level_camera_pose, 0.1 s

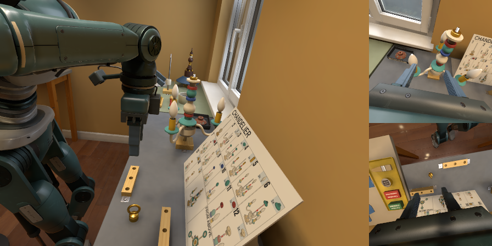R -79 239 382, -1 100 -1, -8 1 100, 54. L -71 207 846, 83 56 2, 2 1 -100, 69. Base. Camera 483, 5 42 91, 99 -12 0
R480560346499600499492501600054 L482552462583556502502501400069 B500500500

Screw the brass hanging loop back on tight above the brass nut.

R480573345499600499480501598054
